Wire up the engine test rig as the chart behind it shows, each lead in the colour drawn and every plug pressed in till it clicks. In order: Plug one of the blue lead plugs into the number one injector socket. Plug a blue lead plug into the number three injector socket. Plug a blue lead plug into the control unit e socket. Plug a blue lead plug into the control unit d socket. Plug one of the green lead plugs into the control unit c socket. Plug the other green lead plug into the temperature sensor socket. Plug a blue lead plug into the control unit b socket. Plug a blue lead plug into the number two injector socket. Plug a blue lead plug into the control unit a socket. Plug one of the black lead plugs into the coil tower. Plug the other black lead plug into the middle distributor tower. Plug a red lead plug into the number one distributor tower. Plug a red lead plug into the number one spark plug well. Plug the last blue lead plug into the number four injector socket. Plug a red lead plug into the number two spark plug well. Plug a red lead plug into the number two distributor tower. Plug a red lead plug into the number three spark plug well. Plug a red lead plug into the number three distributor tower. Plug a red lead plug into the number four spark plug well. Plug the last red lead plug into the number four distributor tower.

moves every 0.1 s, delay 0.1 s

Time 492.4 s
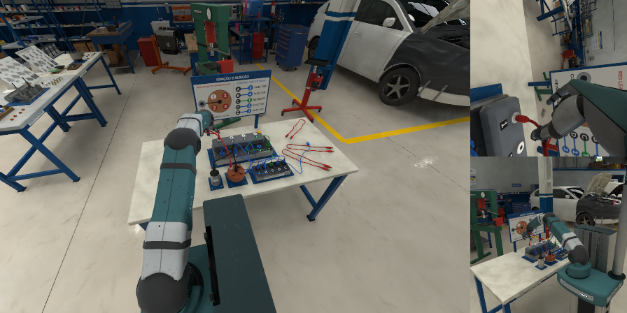C545 R471651468546583533442500581069t515499625i519595626m503571620e465577345 E397545

Ri505510498m503531505
Rt500496499i503505499m503517500
hold
Rm501505500
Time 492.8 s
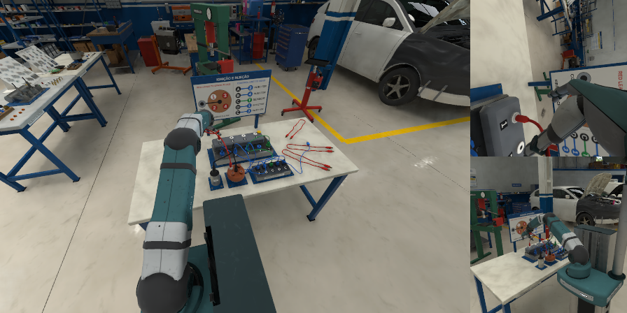C545 R471651468546583533442500581096t515488623i524604625m506604625e465577345 E397545

hold
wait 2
R501506498t500508501i500496501m500495500
R501512497501499499500t500517501i500489501m500487500
R501510498t500516501i500486501m500487500
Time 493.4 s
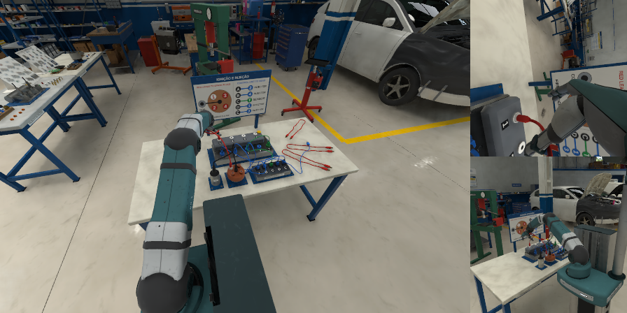C545 R472654467546582533441500581090t516496624i524600626m507601625e465577346 E397545

Rt500513500i500489500m500488500
Rt500514500i500489499m500488500
Rt500514500i500489500m500488500
Rt500514500i500488500m500488500
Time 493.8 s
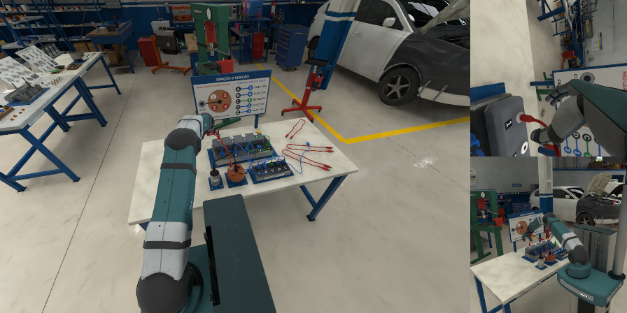C545 R472655467546582534441500581060t515511624i524586625m507587625e465577346 E397545

Rt500511500i500488500m500488500
Rt500509500i500488500m500488500
Rt500498500i500499500m500499500
Rt500508498i499495499m500496499
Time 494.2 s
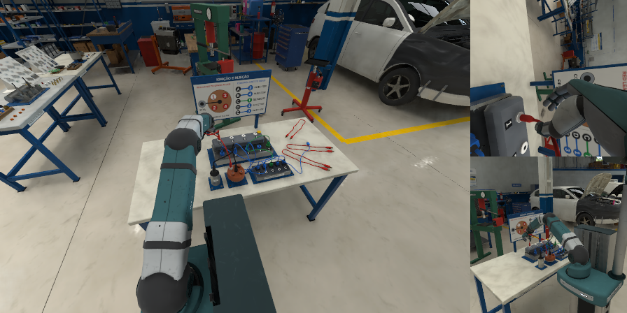C545 R472655467546582534441500581032t515524624i524572625m507572625e465577346 E397545

Rt499500500i500498500m500498500
Rt501511498i499492499m500493499
Rt500498501i500499501m500499501
Rt500504500i500498500m500498500
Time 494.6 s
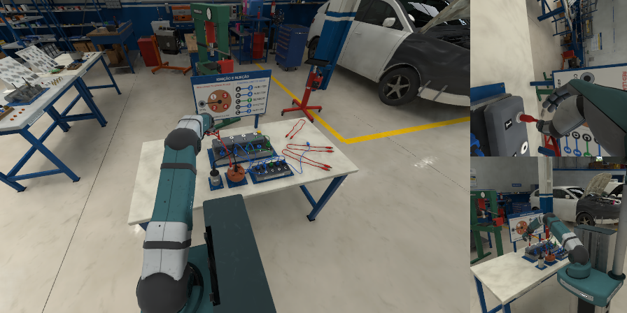C545 R472655467546582534441500581023t516530623i523567625m507568625e465577346 E397545

Rt501514496i500493498m499493498
Rt500501500i500498500m500498500
R501503500t499494502i500501501
R503511502500501500500t499490502
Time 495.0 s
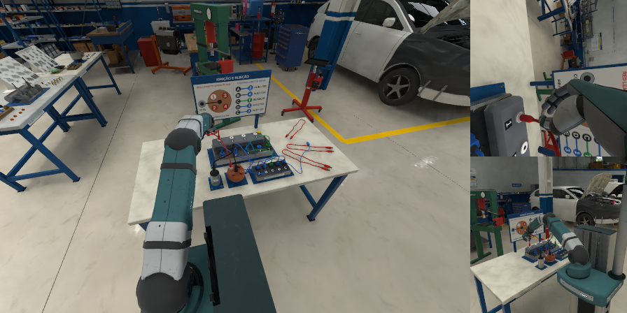C545 R472655467546582534441500581015t516535623i523564625m506565624e465577346 E397545

R506518504
R507522505500501500500t500498500
R506521504500501500500
R505517504
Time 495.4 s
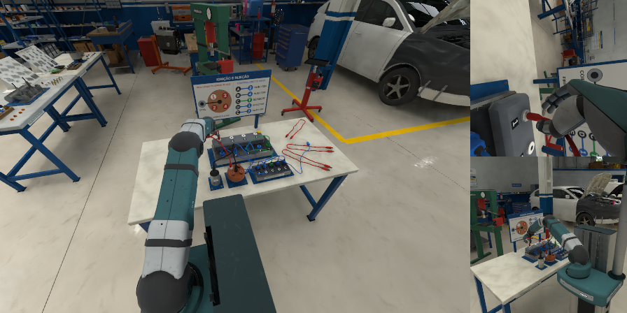C545 R474663469547582533442500582025t515527624i523567626m507567625e466583348 E397545

R505513504
R505511504500501500500
R504508502
R502504501
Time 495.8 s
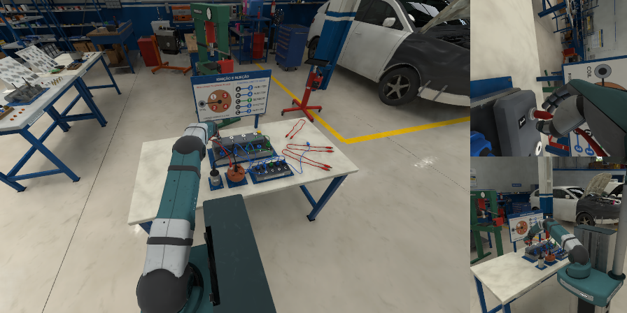C545 R476668470547582532443500582025t515526624i523567626m507567625e467588350 E397545

hold
hold
Rt500504500i500495500m500497500
Rt500505500i500494500m500495500
Rt500505500i500493499
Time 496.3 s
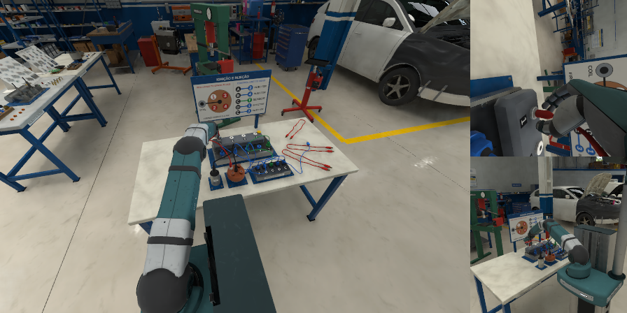C545 R477668470547582532443500582024t515527624i523566626m507566625e467588350 E397545

Rt500504500i500493499m500495500
Rt500504500i500499500m500495500
Rt500504500m500495500
Rt500499500m500495500
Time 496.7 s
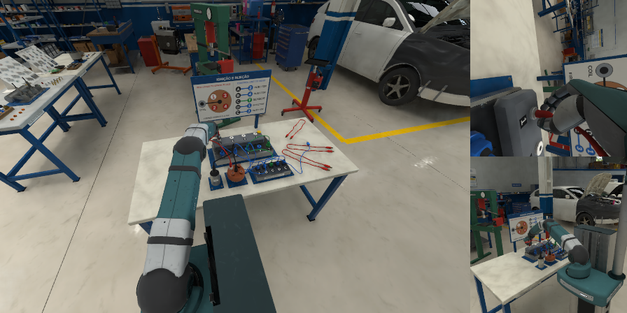C545 R476668470547582532443500582012t515533625i524560626m507559625e467588350 E397545

Rt500499500m500495500
Rt501505499i500496499m500499499
Rt502516495i499491497m499495496
Rt502522492i498489496m499492495
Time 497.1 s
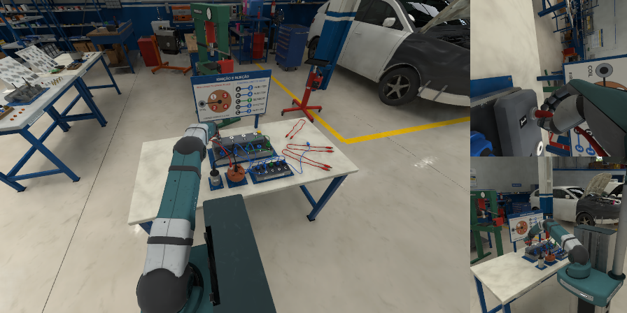C545 R476668470547582532443500582010t515533625i524560626m507556625e467588350 E397545

Ri498489496
Rt502519493
Ri498488496m499492496
Rt503520493
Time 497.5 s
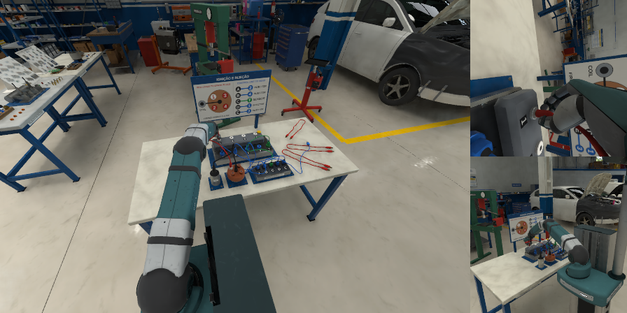C545 R476668470547582532443500582007t515535624i524560625m506555624e467588350 E397545

Rt503520492
Rt503521492i498487495
Rm500492496
Rt503521492i497486495
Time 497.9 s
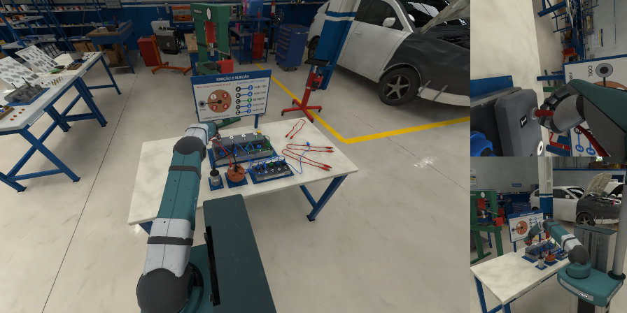C545 R476668470547582532443500582006t515536624i525559626m505554624e467588350 E397545

R500501500t503523490
R500502500t503525490i496485494m500492496
R500504500t503525489
R500505500t504526489i497484494m500491496
R500507500
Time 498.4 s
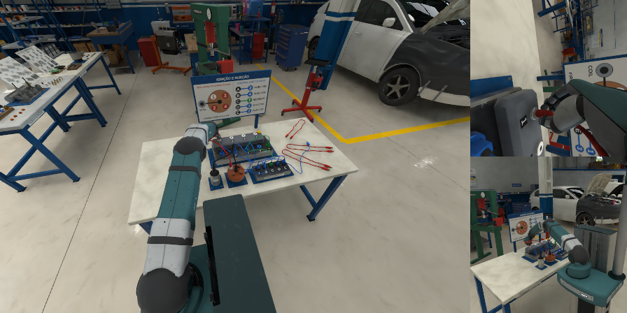C545 R476668471547582533443500582005t514536624i523560625m506554624e467588351 E397545

R500508500
R500510500
R500511499
R500511499
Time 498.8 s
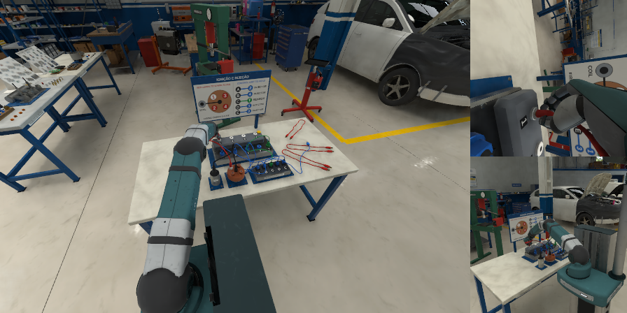C545 R476668471547582533443499582005t513536624i524559625m506554624e467589351 E397545

hold
hold
R500506500499500500500t503516494i498490496m500495497
R500501500500500500500t501503499i500498499m500499499
R500500500t500498500i500502500m500502500
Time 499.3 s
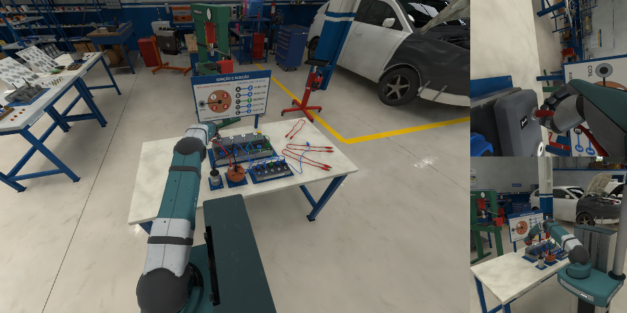C545 R476668471547582533443499582005t513536624i524559625m506554624e467589351 E397545

Rt500497500i500504500m500504500
Rt500493500i500508500m500511500
Rt501492500i500508500m500513501
R499497499t502494500i500504500m500509501
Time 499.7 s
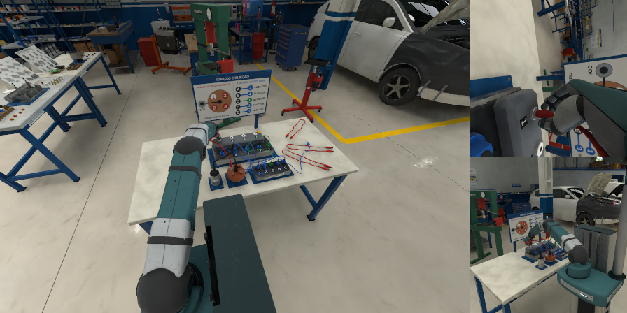C545 R476668471547582533443499582014t513532624i524563625m506559624e467588350 E397545

R498492498t501498500m500503501
R495479496500499500500t501500500i500499500
R493466495
R492459494500499500500
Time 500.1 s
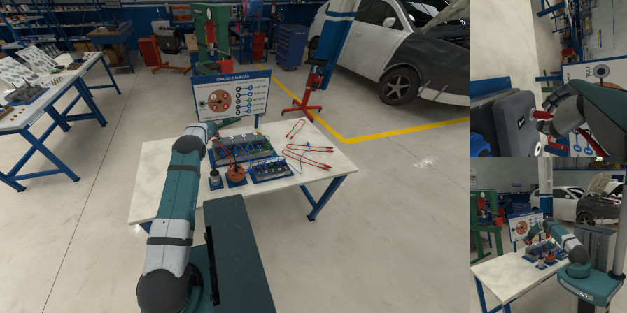C545 R475663469547582534443499582026t515526624i524567625m506567625e466582348 E397545

R494460495
R497474497
R499489499
hold
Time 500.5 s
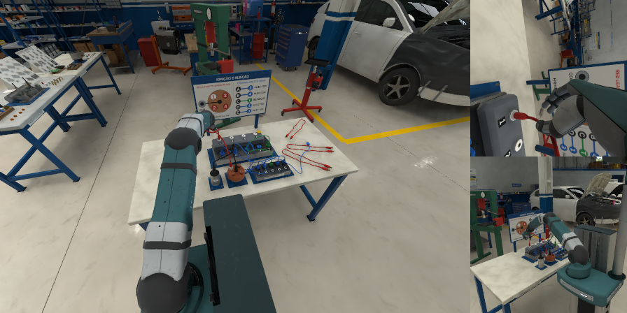C545 R473650468546582535442499581025t515527624i524567625m506567625e466576345 E397545

Rt500501501
Rt500500501
R498501498499500500500
R497504497499499500500
R497510497
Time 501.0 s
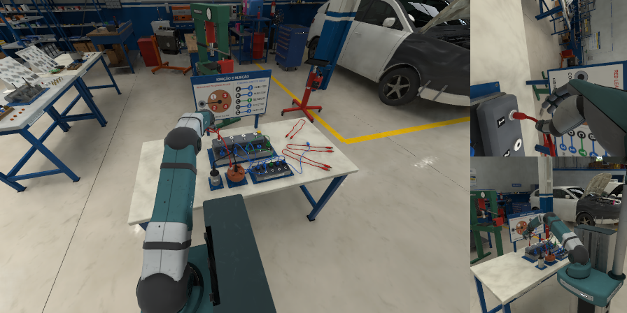C545 R472650467546582534442500581026t515526625i524567625m506567625e465575345 E397545

R498514498t500500499
R499512500
R500505500
hold
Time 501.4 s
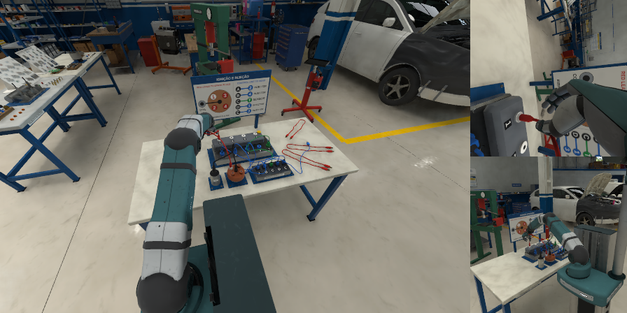C545 R472655467546582534441500581025t515527624i524567625m506567625e465577346 E397545

hold
hold
hold
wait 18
R502508502
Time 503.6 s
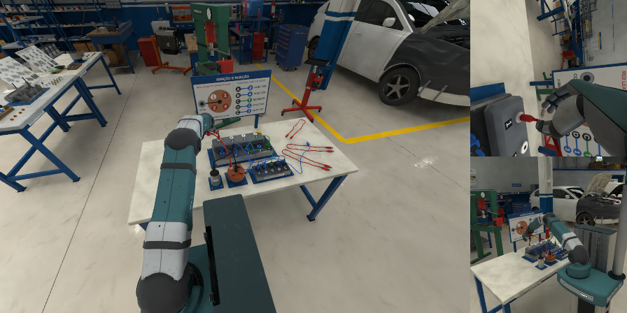C545 R472654467546582534441500581026t515526624i524567625m506567625e465577346 E397545

R505517504500500500500
R506522505500501500500
R506521505
R506517504
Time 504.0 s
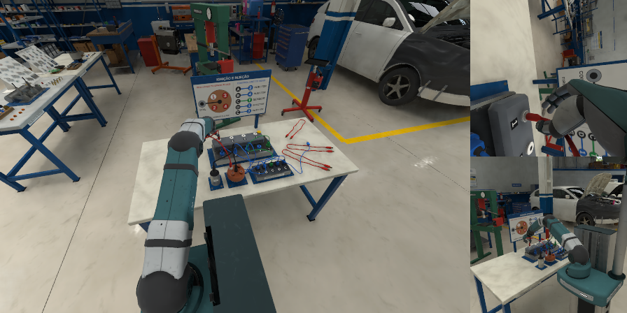C545 R474661468547582533442500581026t515526624i524567625m506567625e466581347 E397545

R506515503500501500500
R505512504
R504509503
R502505502
